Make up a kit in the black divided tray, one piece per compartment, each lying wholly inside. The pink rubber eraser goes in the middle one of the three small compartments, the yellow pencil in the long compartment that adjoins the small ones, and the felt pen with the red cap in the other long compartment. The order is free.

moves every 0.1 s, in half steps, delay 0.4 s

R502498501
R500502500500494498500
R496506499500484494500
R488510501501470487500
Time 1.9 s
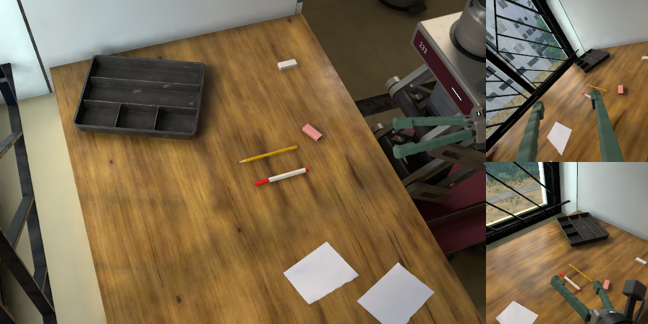C556 R581724420408538507522537590096e659624457

R484514502502458483500
R484518502503452479500
R484522502505448478500
R484520502507448480500
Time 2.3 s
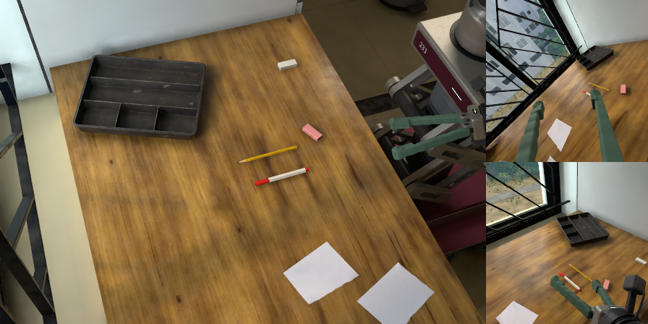C556 R579726419409541499515536592096e658623459

R486520503507450480500
R490516502508456482500
R494512501507468488500
R498506500504480493500
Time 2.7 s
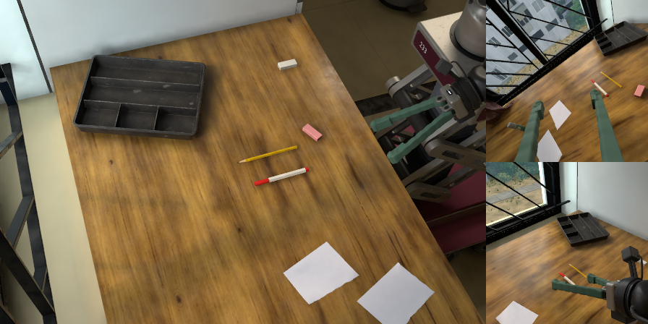C556 R575730420422554469487533593096e651616471

R500504498503484495500e447508511
R500504498503486495500e435510519
R498504500503486495500e425512530
R498504499503486495500e419514537
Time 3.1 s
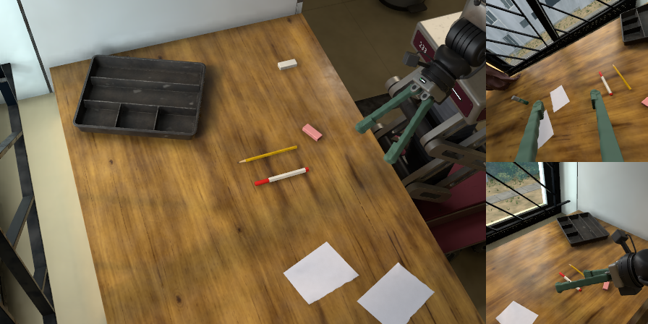C556 R572734421440565453464531588096e640612483

R498502500503486495500e417518540
R496504501503484495500e416520544
R494506501505480495500e410526552
R494508501506476492500
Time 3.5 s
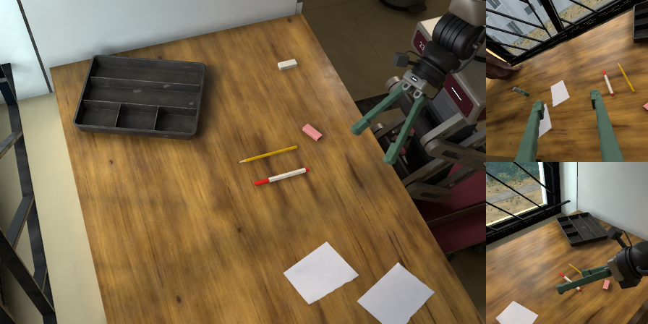C556 R571735420448568449456530585096e630612491

R493506504506474492500
R493508504509472494500
R487512505512462491500
R485518508516452490496
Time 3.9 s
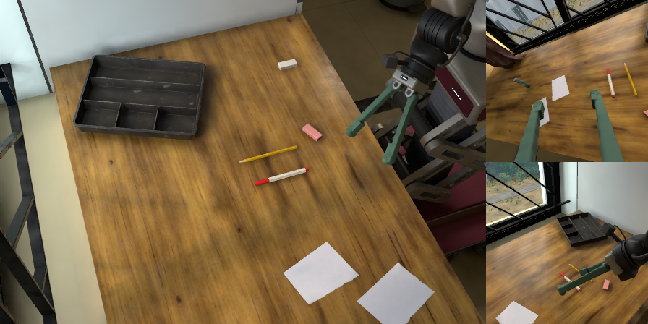C556 R570737421458572445445528579096e619615502

R482520511518446489500
R484522510520444491490
R484522508521444495500
R482520511524446496492
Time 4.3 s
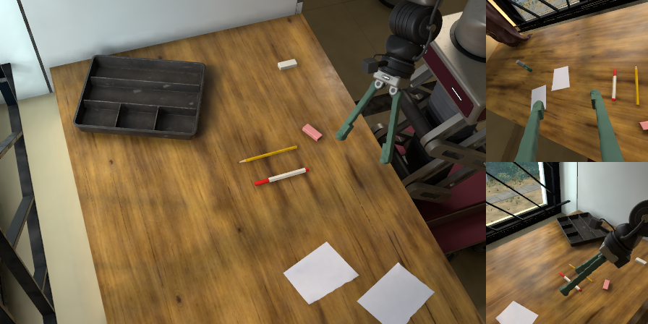C556 R567740421479580443427525563096e607620513

R482520511524446498500
R484520510523444502491
R483520513524444504500
R480518511524446506490
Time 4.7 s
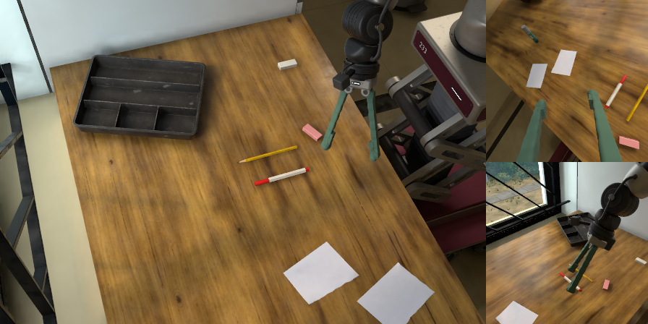C556 R562745423505588453408522532078e600625507

R480520511523446509500
R480520511521446511491
R478520512520446513500
R478520512520444513493
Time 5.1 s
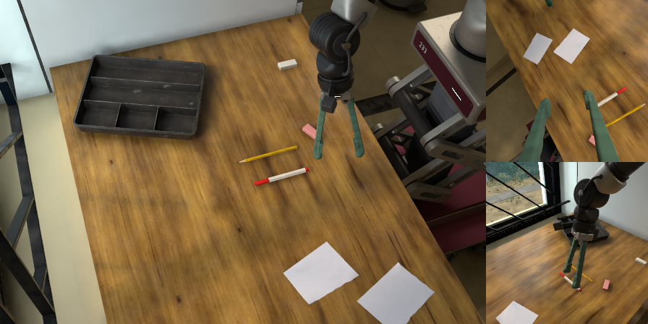C556 R558748425518594471402519500065e600628493

R478518510519444516500
R476518510517446518495
R476518510516446521500
R475518508514446521497
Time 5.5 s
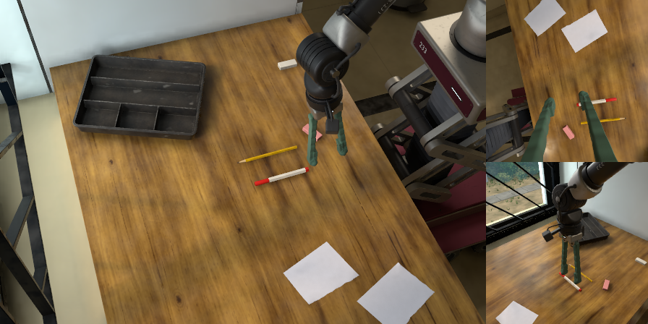C556 R553753427518598494408514463046e603635474

R475518508512444522500
R474520511510444522500
R475518508506446523500e519536454
R475518506504446524500e520534458
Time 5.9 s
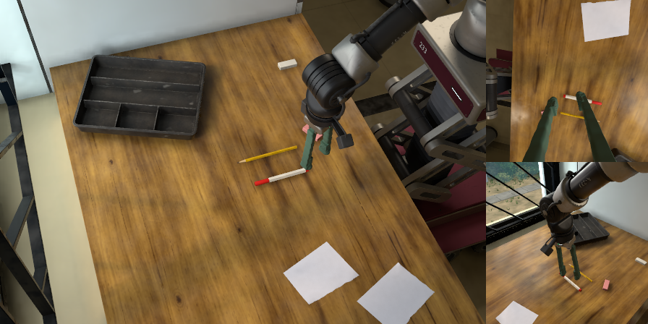C556 R547758429502599511433509427036e613641456

R474516505502446524500e512530468
R475516506502444524500e499524482
R475516506500444525500e473510507
R475518506496446524500e442498533
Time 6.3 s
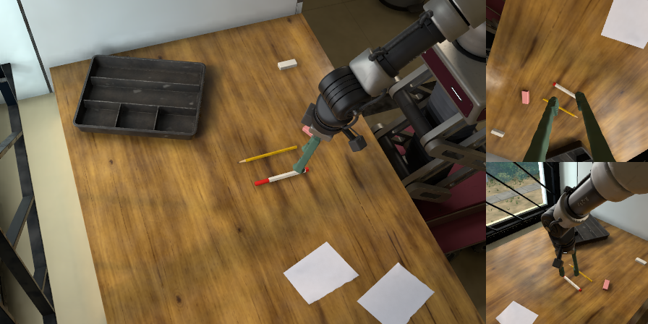C556 R541762431483598513462506408036e620643449

R477516506495452520500
R482512503494458516500
R489508499495468512500
R494502500496484507500
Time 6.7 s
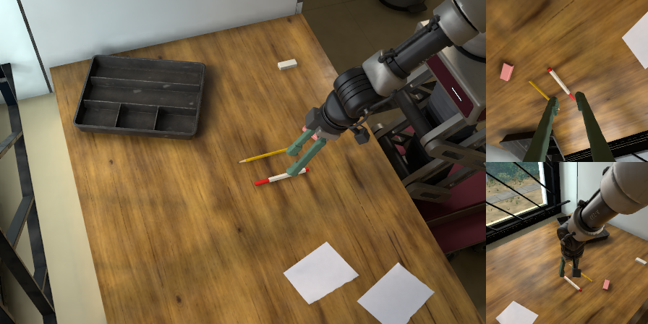C556 R535766432463593502502503400036e624643447

R500500498499494502500
hold
R504498499
hold
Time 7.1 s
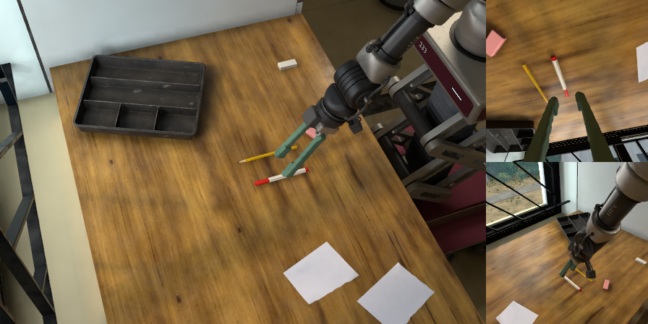C556 R531769432454588487529501404036e612638460

hold
hold
hold
R504496501
R505496503
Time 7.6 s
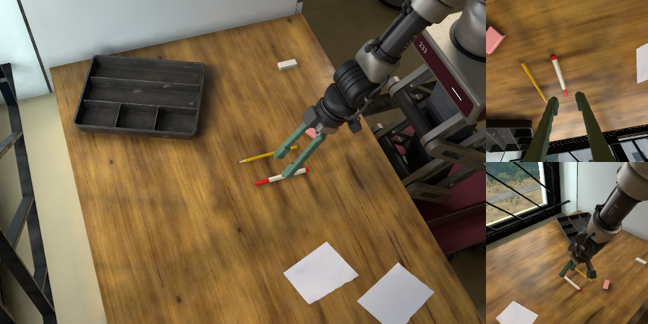C556 R531769432454588486530501405036e611638460

hold
hold
hold
R502498501489516499500
R502498501480534495500
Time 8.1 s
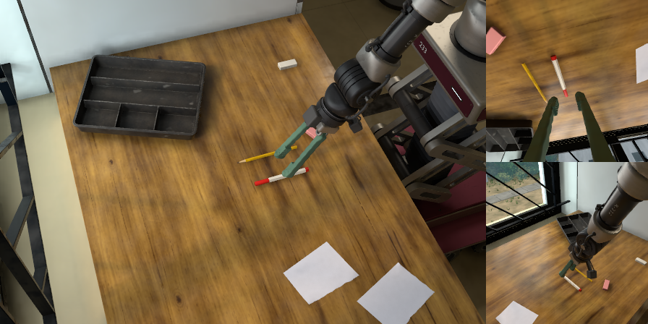C556 R532769432454588486530501405036e612638460

R502498501471554491500
R502500501462570489500
R503504503458582488500
R503506505455586487500
R505506503453586485500
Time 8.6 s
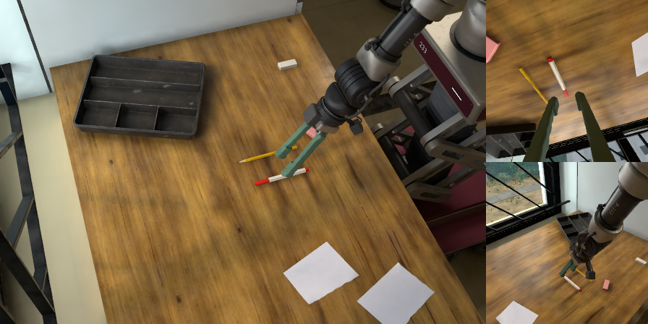C556 R532769432454588486518493402036e611637461

R504506507453586485500
R504508507453586487500
R506510507453586487500
R507514511455586485500
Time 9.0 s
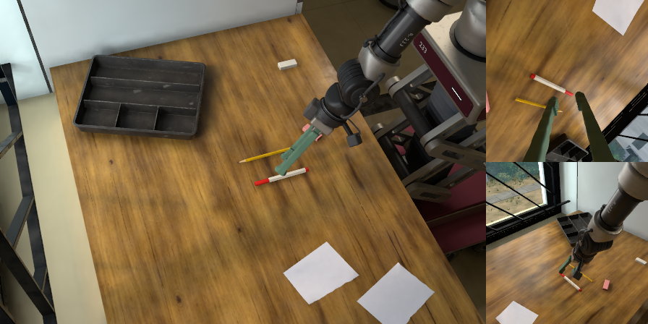C556 R532770432454588486453463420036e609638463

R507514513455586485500
R509514510455586485500
R509512510453586485500
R508510508453588487500
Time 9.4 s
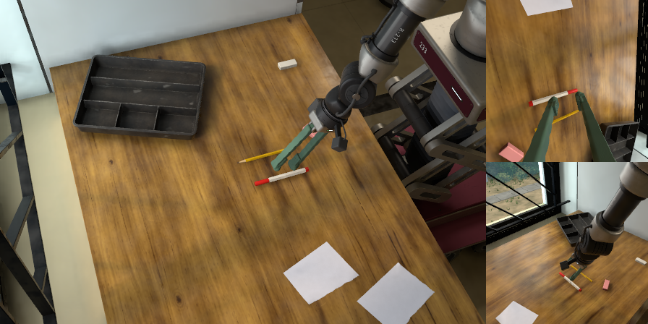C556 R532772433454587486415452480036e604638468

R508508508455586487500
R507508504460576488500
R505504505465564491500
R503502505473548492500
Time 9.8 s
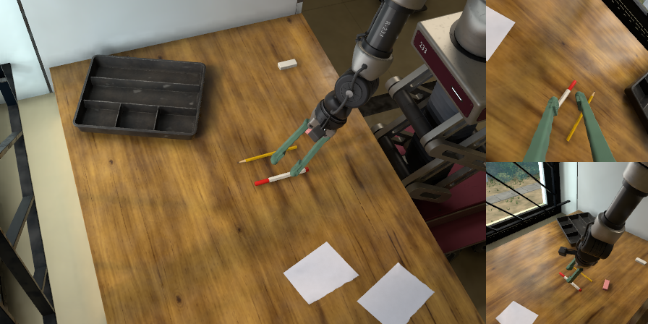C556 R533774434454588486417464543036e597639475

R505500503482532494500
R504500501491518496500
hold
hold
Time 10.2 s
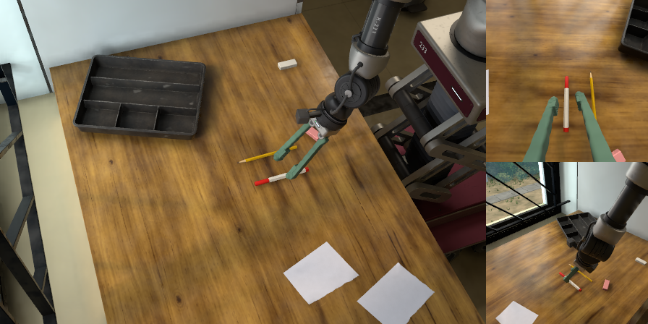C556 R533775435454588486454490588036e591641482

R505502505500500500500
hold
hold
hold
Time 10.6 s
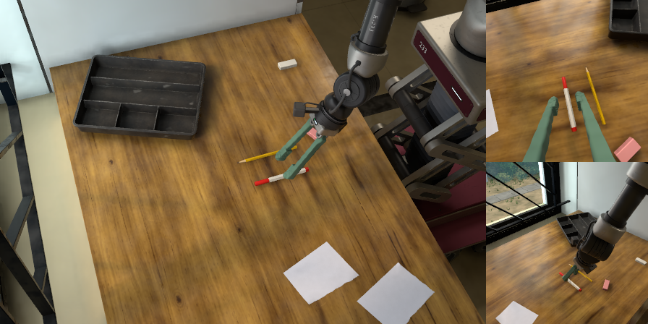C556 R533775434454588486468499595036e590641484

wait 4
R502516501499498502490
R500530500499496502500
R500536502498496500500
R500532502498496500500
R500526502499498502500
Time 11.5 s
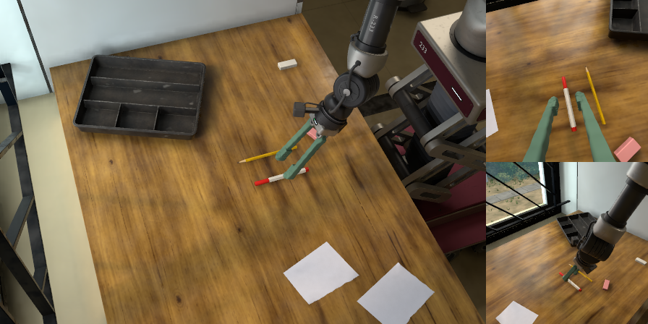C556 R533775434454588485468499595036e589642484

R503520503
R503510503
hold
hold
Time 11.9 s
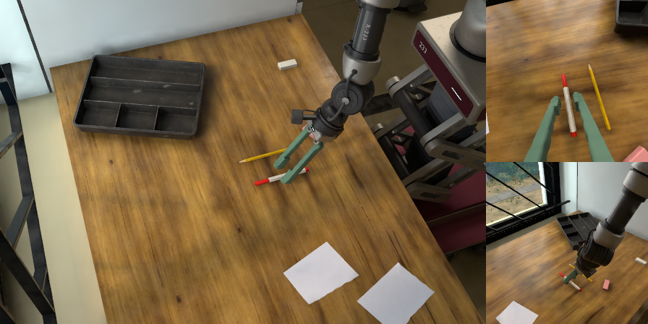C556 R532782434454587483466500594026e585647485

R505504503500500500482
hold
hold
hold
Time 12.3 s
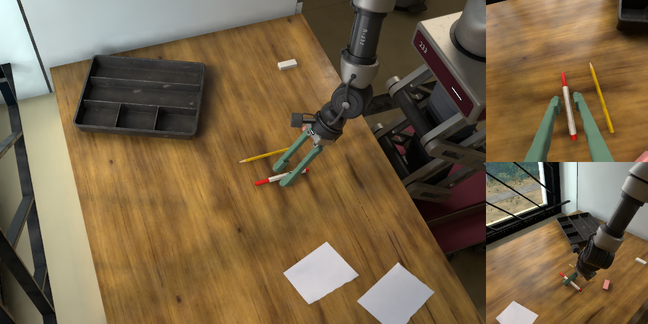C556 R532784434453587483465500594026e583649486

hold
hold
hold
hold
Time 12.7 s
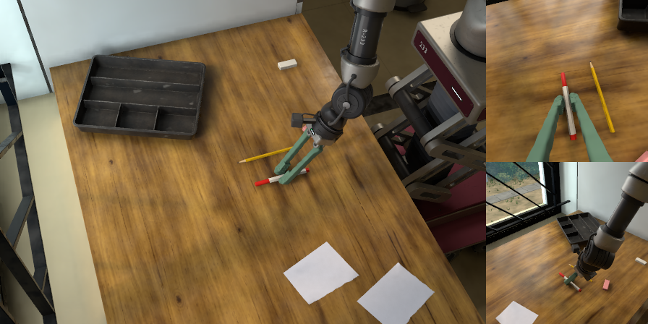C556 R532784434453587482465500594011e582649486

hold
hold
hold
hold
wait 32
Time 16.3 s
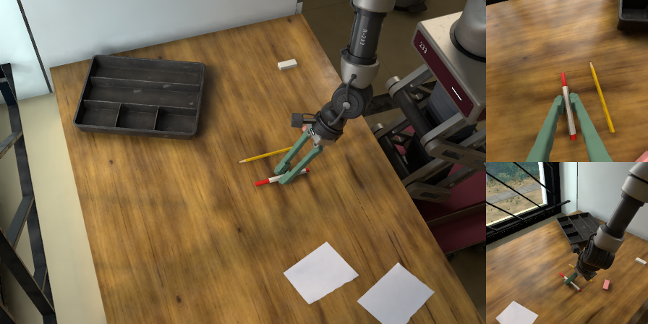C556 R532784434453587482465500594011e582649486

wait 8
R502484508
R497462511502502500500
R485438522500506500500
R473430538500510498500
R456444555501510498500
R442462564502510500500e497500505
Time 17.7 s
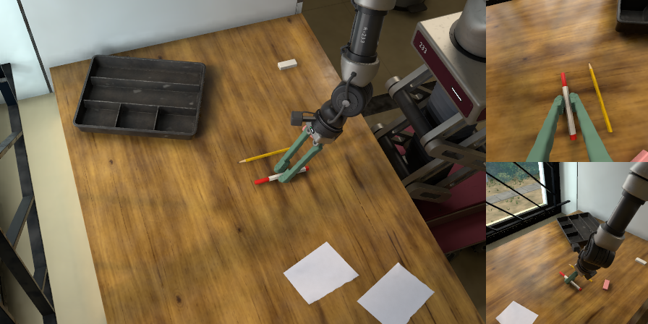C556 R531781435453587483466500594011e585646486

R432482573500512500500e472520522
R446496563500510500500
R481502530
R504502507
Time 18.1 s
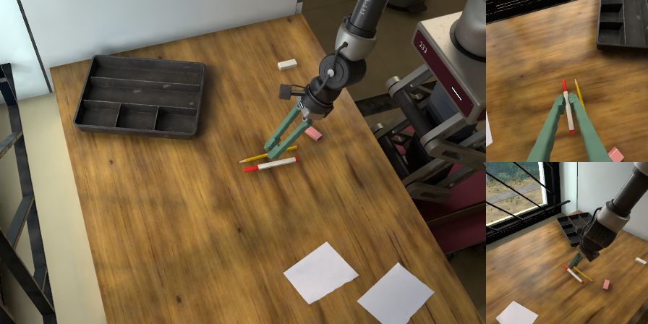C556 R523769443453587486472500596006e592638487

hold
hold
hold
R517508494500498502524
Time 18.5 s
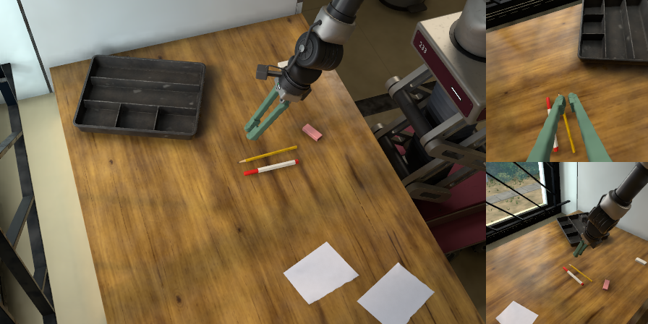C556 R513767452453588488477500597006e590638491

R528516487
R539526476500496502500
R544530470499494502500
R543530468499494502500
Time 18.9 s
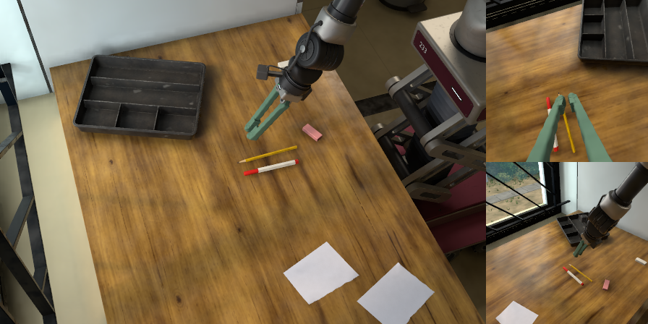C556 R513767452453588489477500597006e590638491

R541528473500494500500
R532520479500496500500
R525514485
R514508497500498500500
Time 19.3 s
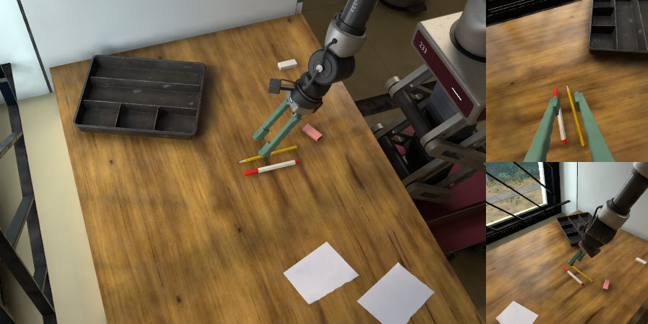C556 R520772446452587487473500596030e590639489

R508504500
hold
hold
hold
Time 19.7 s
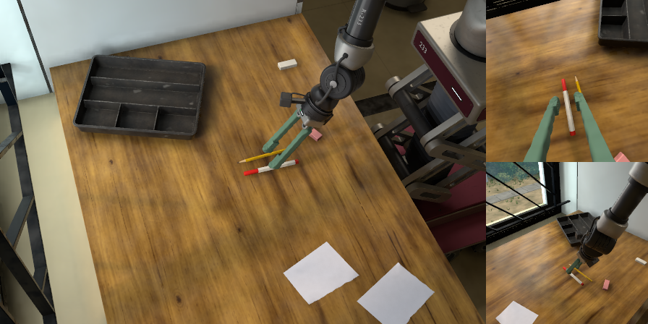C556 R525776441452587485470500595030e587642487

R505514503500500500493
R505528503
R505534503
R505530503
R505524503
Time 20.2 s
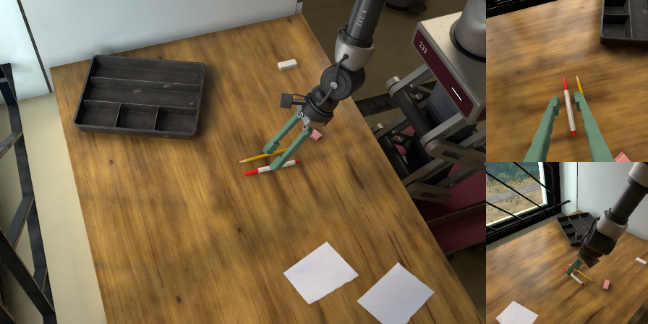C556 R525776440453587485470500595030e587642488

R505518503
R505510503
hold
hold
